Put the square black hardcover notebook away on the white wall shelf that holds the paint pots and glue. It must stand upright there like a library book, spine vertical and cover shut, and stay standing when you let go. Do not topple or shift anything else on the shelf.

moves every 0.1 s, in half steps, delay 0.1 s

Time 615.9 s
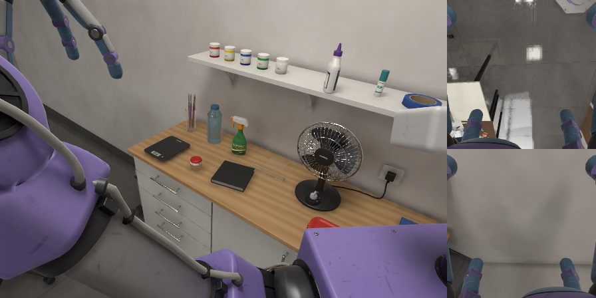C533 R741543417558550564575499434195t500390679i609500679m500609679r391500679 L428537365500600500600500507196t500610679i610500679m500390679r390500679

hold
Lt500502499i502500499m500498499r498500499
Lt500510494i510500495m500490495r490500495
Lt500519488i520500489m500480489r480500489
Lt500522483i524500485m500476485r476500485
Lt500517487i519500488m500481488r481500488
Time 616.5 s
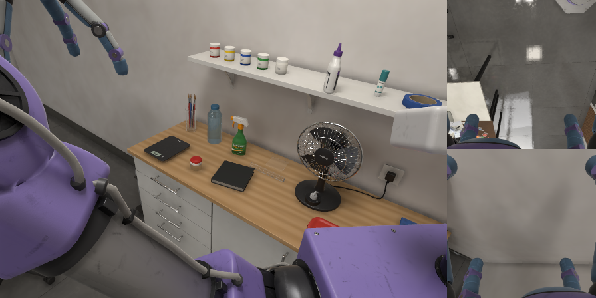C533 R741543417558550564575499434195t500390679i609500679m500609679r391500679 L428537365500600500600500507196t500629667i628500669m500372669r372500669

Lt500510492
Lt500502497i504500497m500496497r496500497
hold
hold
L498512508501500496500
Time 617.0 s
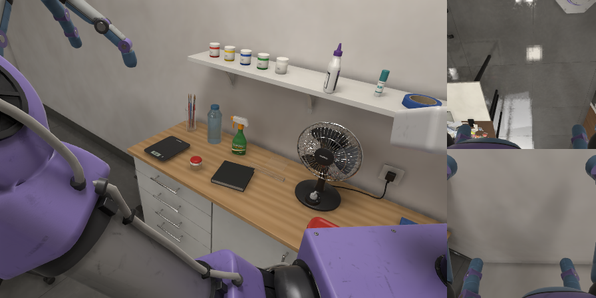C533 R741543417558550564575499434195t500390679i609500679m500609679r391500679 L428537365500600500600500507196t500637659i638500662m500362662r362500662

L494530519504498489500
L491552535507496479500
L489568547509494471500
L493578555510492468500
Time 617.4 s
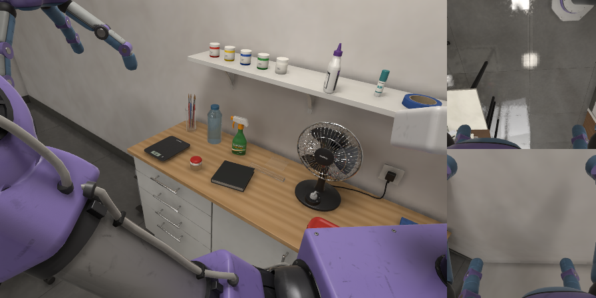C533 R741543417558550564575499434195t500390679i609500679m500609679r391500679 L427545370510599503599489509196t500636659i638500662m500362662r362500662

L494580559511490466500
L495580563513488466500
L496580568515486467500
L499580571515484467500
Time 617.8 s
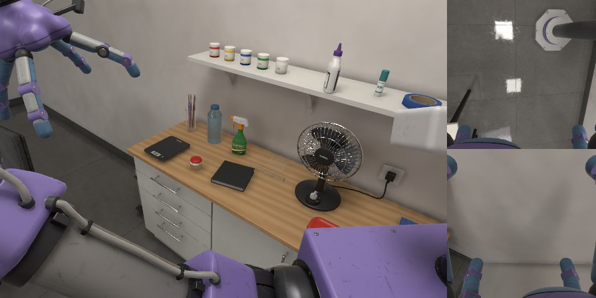C533 R741543417558550565575499434195t500390679i609500679m500609679r391500679 L427562383534593512592465514196t500636659i638500662m500362662r362500662

L498580573516484467500
L499578575518484470500
L499578577517482472500
L500578580517480472500
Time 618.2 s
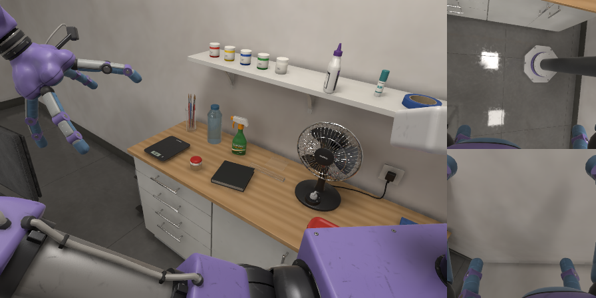C533 R741543417558550564575499434195t500390679i609500679m500609679r391500679 L427576397550583524581445519196t500636659i638500662m500362662r362500662

L502578580519480472500
L503578578519478472500
L505576579519478472500
L507578578519478474500
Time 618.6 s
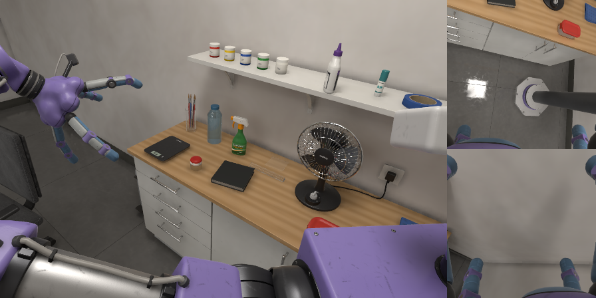C533 R741543417558550564575499434195t500390679i609500679m500609679r391500679 L428592414561568541565428522196t500636659i638500662m500362662r362500662

L510582576519478474500
L513586571520478475500
L516588568520478475500
L521590565520478475500
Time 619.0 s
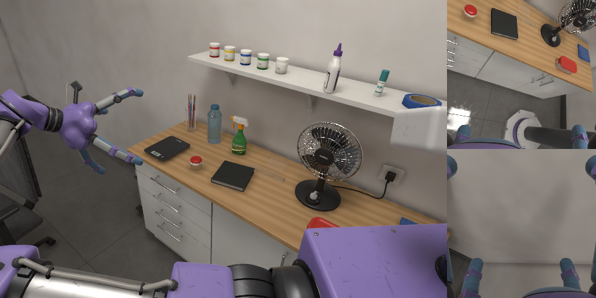C533 R741543417558550564575499434195t500390679i609500679m500609679r391500679 L431611432565547560544413520196t500636659i638500662m500362662r362500662

L527592561520478475500
L529584549519480479500
L527572534516482484500
L526562523512482487500
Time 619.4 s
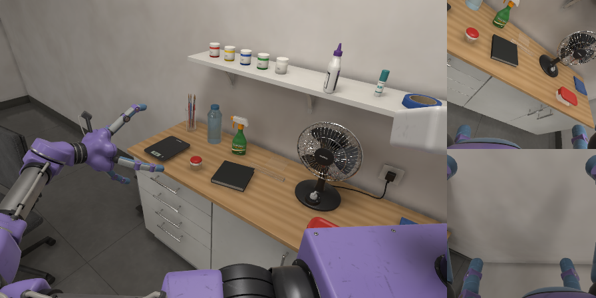C533 R741543417558550564575499433195t500390679i609500679m500609679r391500679 L436626442563529572527405514196t500636659i638500662m500362662r362500662

L529562520513480485500
L536570520514478483500
L543574518514474483500
L546572514514470483500
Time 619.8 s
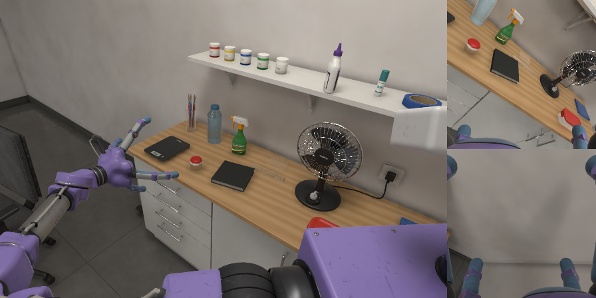C533 R741543417558550564575499433195t500390679i609500679m500609679r391500679 L443641447553512584512401507196t500636659i638500662m500362662r362500662

L547568511509466484500
L548562509505466485500
L548556507500466485500
L548546509496468486500
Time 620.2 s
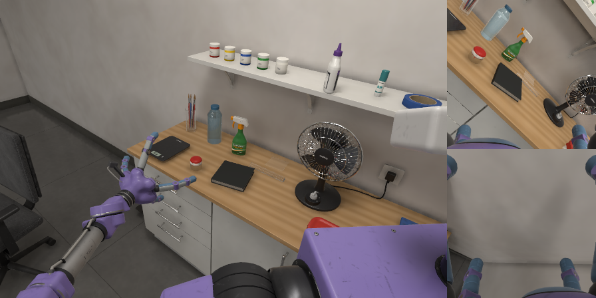C533 R741543417558550564575499433195t500390679i609500679m500609679r391500679 L451653450536503593501400502196t500636659i638500662m500362662r362500662

L545536510493472487500
L542528513491476489500
L541524517487480489500
L547524519485484489500
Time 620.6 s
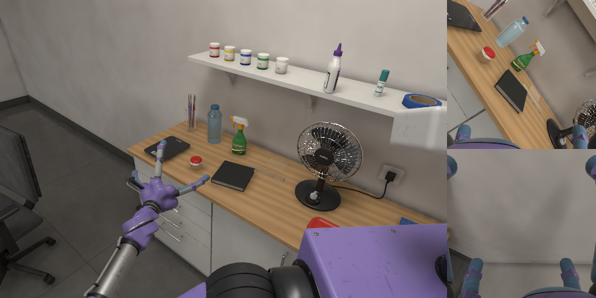C533 R741543417558550564575499433195t500390679i609500679m500609679r391500679 L460663452514504599489401506196t500636659i638500662m500362662r362500662

L550522526483486488500
L557518539481490486500
L565514552478494485500
L571512566478498483500
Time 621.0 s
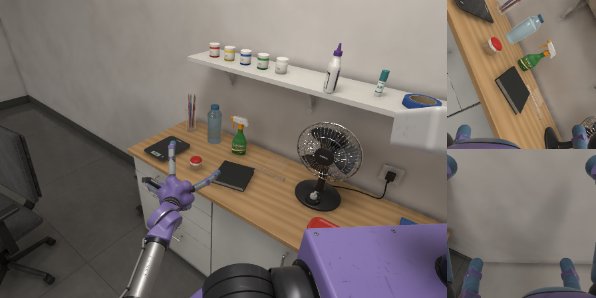C533 R741543417558550564575499433195t500390679i609500679m500609679r391500679 L471667459506516599479404517196t500636659i638500662m500362662r362500662

L572510577478502483500
L569512587478506483500
L564512589480508483500
L560514590480508483500
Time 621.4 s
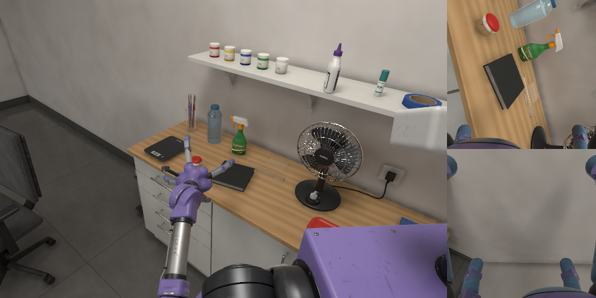C533 R741544417558550564574499433195t500390679i609500679m500609679r391500679 L485670474510528595469410530196t500636659i638500662m500362662r362500662

L557518591480508483500
L555520593479506485500
L555524593479506485500
L556526589478504485500
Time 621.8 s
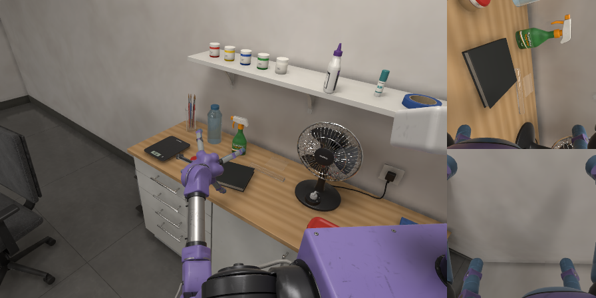C533 R741544417558550564575499433195t500390679i609500679m500609679r391500679 L498674493520540590461419544196t500636659i638500662m500362662r362500662

L557530587478504485500
L560530582475504486500
L561528572474502488500
L553522552478502491500
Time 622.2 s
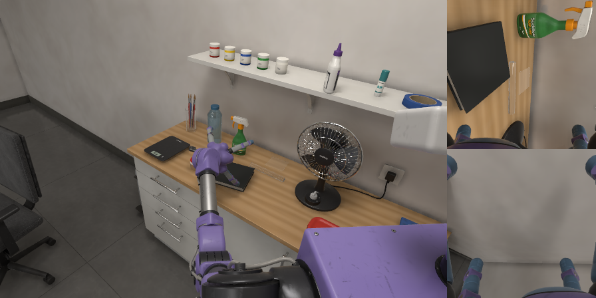C533 R741543417558550564575499433195t500390679i609500679m500609679r391500679 L512680511529551581455433558196t500636659i638500662m500362662r362500662

L538518533483500493500
L516510516
hold
L496502501
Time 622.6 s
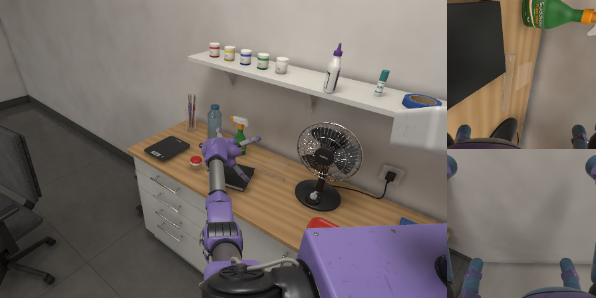C533 R741543417558550564575499433195t500390679i609500679m500609679r391500679 L521684519533559574452443567196t500636659i638500662m500362662r362500662

hold
hold
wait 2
L498500499
L498500499
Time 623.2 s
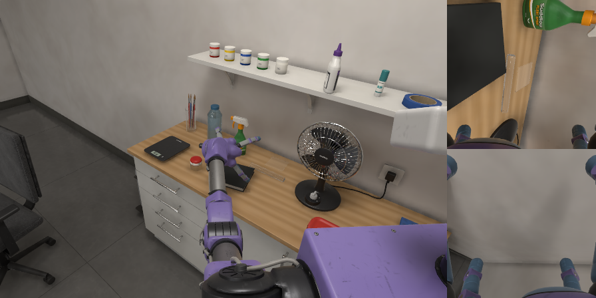C533 R741543417558550564575499434195t500390679i609500679m500609679r391500679 L521684519532559574452443566196t500636659i638500662m500362662r362500662

hold
hold
L504514508
L508528515
L512540523
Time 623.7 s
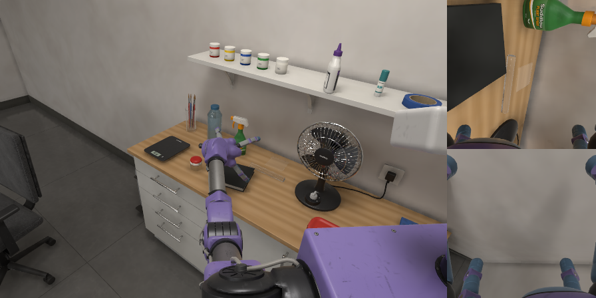C533 R741543417558550564575499434195t500390679i609500679m500609679r391500679 L521685519532559574452443566196t500636659i638500662m500362662r362500662

L512544523
L509540518500500500500
L505532512
L502522507
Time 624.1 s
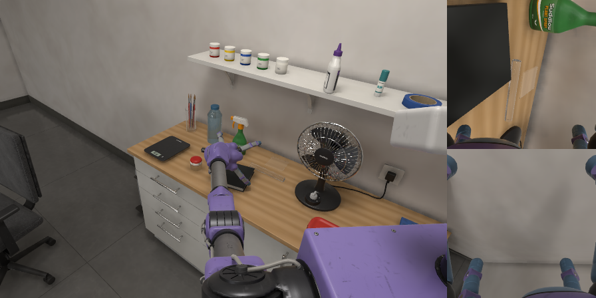C533 R741543417558550564575499433195t500390679i609500679m500609679r391500679 L523695524533559574452443567196t500636659i638500662m500362662r362500662

L503518505
L501514503
L501510503
L500508500
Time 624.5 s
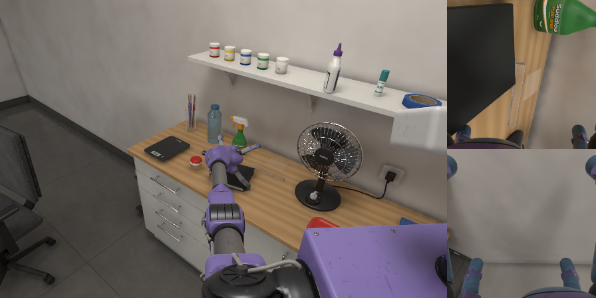C533 R741543417558550564575499434195t500390679i609500679m500609679r391500679 L524698525533558574452443566196t500636659i638500662m500362662r362500662

hold
hold
hold
Lt500495505i494500503m500506503r506500503
hold
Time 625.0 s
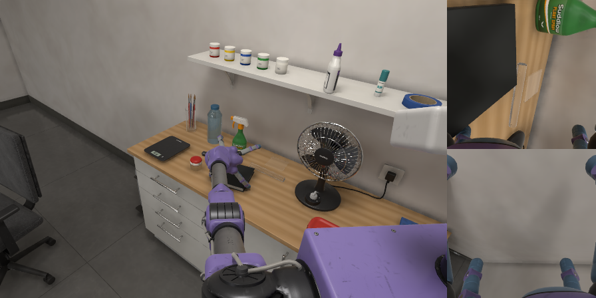C533 R741543417558550564575499434195t500390679i609500679m500609679r391500679 L524699525533559574452443566196t500636659i638500662m500362662r362500662

Li495500502m500505502r505500502
Lt500497502i495500502m501506502r505500502
Lt500498502i500499500m501500500
Lt500501499i499499500m501500500r500500499
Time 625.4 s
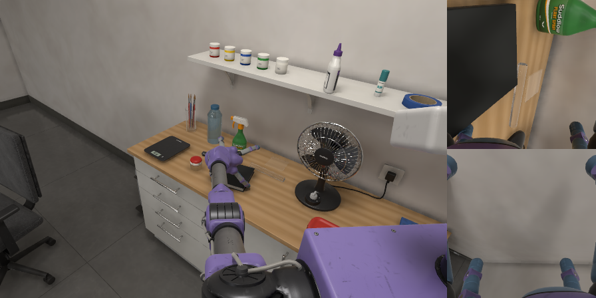C533 R741543417558550564575499434195t500390679i609500679m500609679r391500679 L524699525533559574452443566196t500631664i633501664m499367664r369500665

Lt500497501i491498505m501508505r507500504
Lt500490505i480499510m501521510r518500509
Lt500482508i468499514m501533514r530500512
Lt500484507i468498513m503532513r527500510
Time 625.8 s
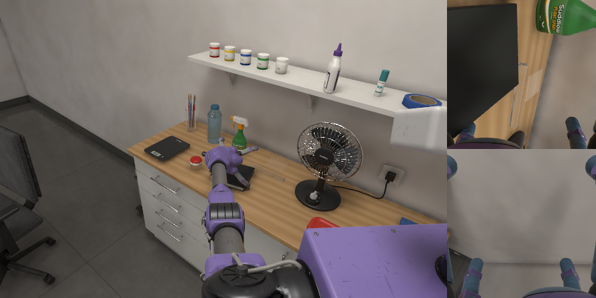C533 R741543417558550564575499434195t500390679i609500679m500609679r391500679 L523699525533559574452443566196t500623668i628504667m496372667r382500672

L499500497499496502500t500509497i503496498m504496498r483500492
L492500491497488501500i508493495m510491495
L484508478496480501500i513492494m510490495
L477512468496472501500i511492494m507493496
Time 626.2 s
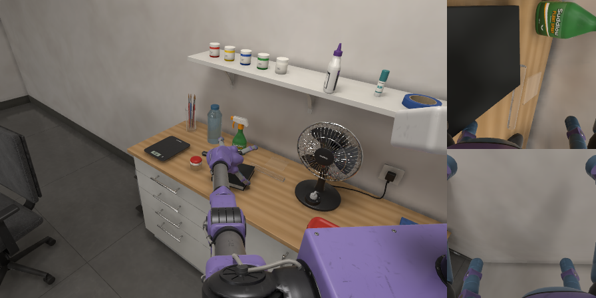C533 R741544417558550564575499434195t500390679i609500679m500609679r391500679 L522698524528560575449443564196t500627667i624507668m498372666r375500669

L472510462496464499500i507492496m505497498
L470504463496462499500i504491498
L466506462496462501500i502491499m503501500
L466508462496460501500i500491499m503502501
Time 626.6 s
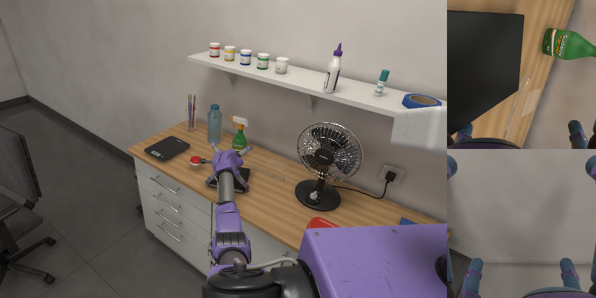C533 R741543417558550564575499434195t500390679i609500679m500609679r391500679 L515699516507562578433444549196t500629666i634501664m501367664r371500666

L466508462494460500500i498492500m503503501
L468508463494460498500i498493501
L466508462494460498500i498493500m504505502
L466508460496460499500m504505502
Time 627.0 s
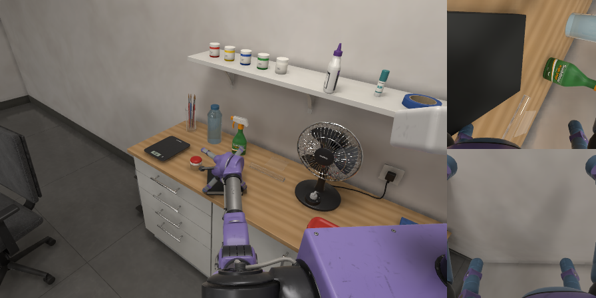C533 R741543417558550564575499434195t500390679i609500679m500609679r391500679 L508699509488564576423446533196t500629666i632500664m499367664r371500666

L466508460496462499500i497493501m504505503
L466508462496462499500i498492501m505506503
L464508461494462498500i498492501m506507503
L466508462494462498500m507508504
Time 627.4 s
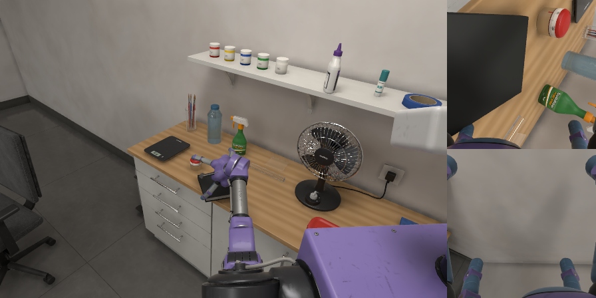C533 R741543417558550564575499434195t500390679i609500679m500609679r391500679 L500700501469566568416447513196t500629666i631500665m498367664r371500666

L471506466496468499500i496493502m507508504
L479506474498474499500m507508504
L486504483500484500500i495493503m508508504
L492504491i494493503m508509504
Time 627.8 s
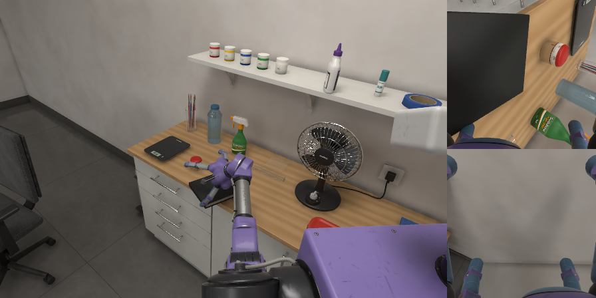C533 R741543417558550564575499434195t500390679i609500679m500609679r391500679 L495700495456568559415448496196t500629666i632500665m498369665r371500666

L497504497498498499500
Li493493503m509510504
L498504499i492493504m509510505
Lt500506494i500493500m509502501r493500496
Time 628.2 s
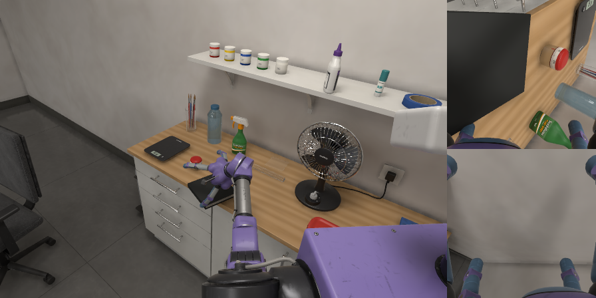C533 R741543417558550564575499434195t500390679i609500679m500609679r391500679 L494700494455569558414449495196t500629666i631500665m498370665r371500666

Li501492500m510500501r493500497
Li502492500m510500501
Li501493500m508501501r498500499
L499498497
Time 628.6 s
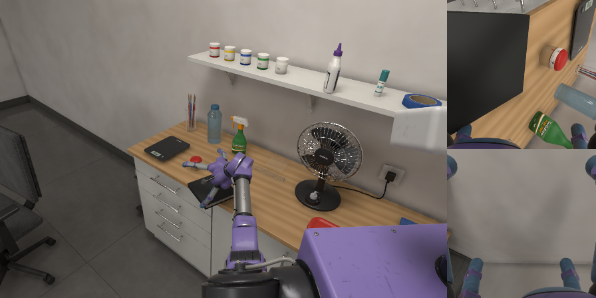C533 R741543417558550564575499434195t500390679i609500679m500609679r391500679 L494700495455568557415448495196t500634661i635498663m502365663r364500663

L497486497i499495500
L491468495m505503502
L483450495i498497501
L482454497
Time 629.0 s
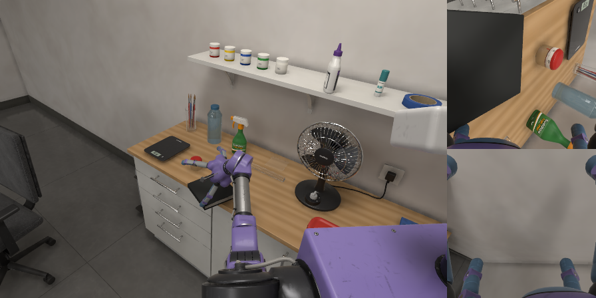C533 R741543417558550564575499434195t500390679i609500679m500609679r391500679 L493695494455568558414448495196t500635660i635494663m506364663r364500663

L490476499i500505500m502503502
Lm498503502
Li501505499m497503502
Lm496503502
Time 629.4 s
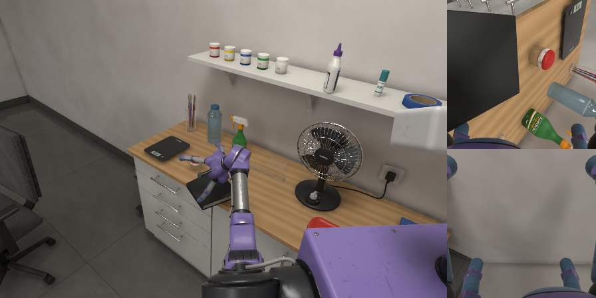C533 R741543417558550564575499434195t500390679i609500679m500609679r391500679 L491691493456569558414449495196t500635660i635499663m505365664r364500663

L503504503499502504500
L510514509496504507500m497502501
L517520514493504510500m497501500
L520522517490506512500m498499499
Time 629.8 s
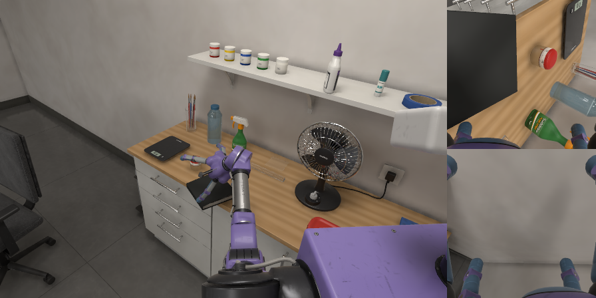C533 R741543417558550564575499434195t500390679i609500679m500609679r391500679 L492693495454568557416446498196t500635661i635500663m501367665r364500663

L524516518491506510500m499497498
L526508519494506506500
L522500515497506503500
hold
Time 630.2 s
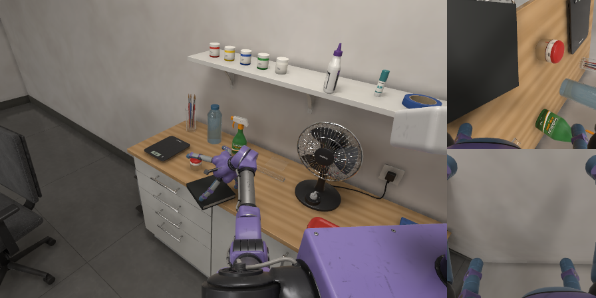C533 R741543417558550564575499433195t500390679i609500679m500609679r391500679 L497696498452569555420440505196t500635661i635500663m500365663r364500663

L501500503
L500502500
hold
hold
L490486497501500490500t500494506i493500504m500507504r507500504
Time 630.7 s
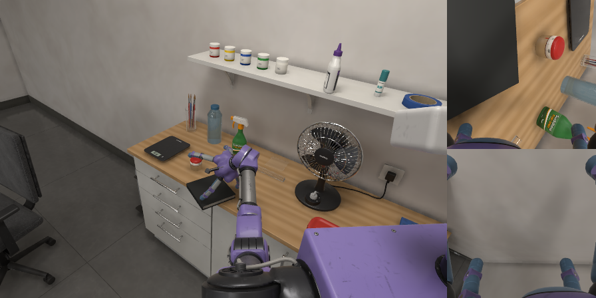C533 R741543417558550564575499434195t500390679i609500679m500609679r391500679 L498695499453569555420440505196t500635660i635500663m500365663r364500663

L478470495502500480500t500488510i487500508m500513508r513500508
L467458492505504472500t500488510i488500508m500512508r512500508
L464458489506508468500t500489508i489500507m500511507r509500506
L457466482509510465500t500491506i487500508m500513508r514500508
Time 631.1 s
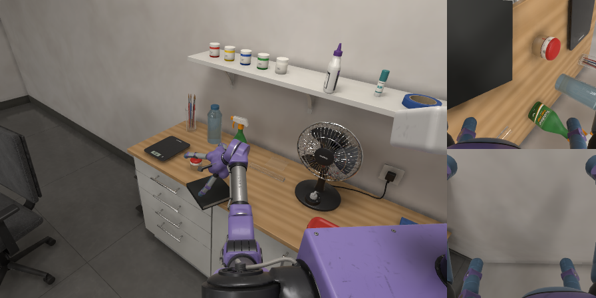C533 R741543417558550565575499434195t500390679i609500679m500609679r391500679 L493689498464573558412453505196t500623671i623500671m500377671r376500670

L453480477509510463500t500491506i488500507m500512507r513500508
L450496472509510463500t500492505i489500505m500511505r512500506
L449504469511510466500t500492503i489500502m500511502r511500503
L448514467509510465500t500492501i488500501m500511501r512500501
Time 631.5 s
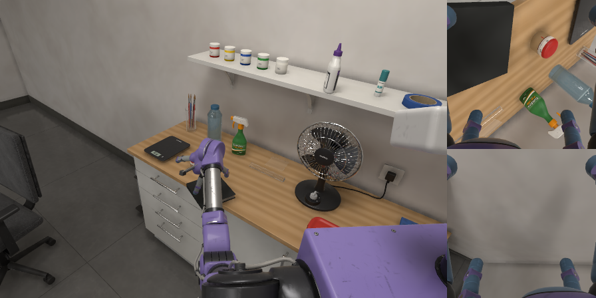C533 R741543417558550565575499434195t500390679i609500679m500609679r391500679 L484686493487575565403476509196t500611678i609500679m500391678r391500679

L448520465509510463500t500493500i488500500m500512500r512500500
L450524466509510463500t500494500i489500500m500512500r511500500
L454528467509510463500t500491500i489500500m500511500r511500500
L456530472509510463500t500491500i489500500m500512500r511500500
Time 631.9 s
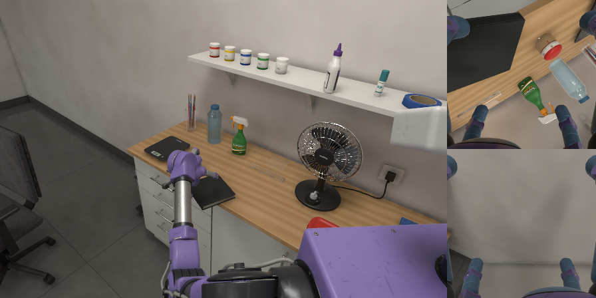C533 R741543417558550565575499434195t500390679i609500679m500609679r391500679 L475690486510571570401500514174t500601679i593500679m500407679r406500679

L458534472509510463500t500491500i489500500m500512500r511500500
L461536471512508462500t500491500i489500500m500512500r511500500
L465538470512508462500t500491500i488500500m500512500r511500500
L469540465513508464500t500491500i488500500m500512500r511500500
